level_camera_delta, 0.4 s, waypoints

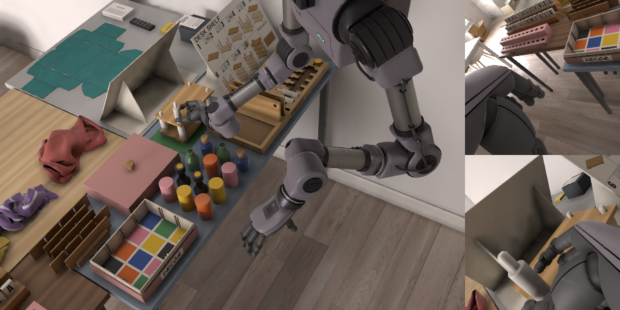R -307 1236 1307, -94 32 8, 10 5 99, 21, tips 15 22 124, 23 71 125, 5 45 69, -11 40 63, -27 38 57. L -7 1055 671, 8 100 -5, 97 -7 23, 96, tips 15 12 123, 26 -105 124, 5 -106 125, -16 -106 122, -40 -102 103. Base. Camera 1377, -7 75 66, 100 9 0

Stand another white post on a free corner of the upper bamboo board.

R550479501496487503501t500500500i500500500m500499505r500500502l500500502 L500500500t500500500 B500500500
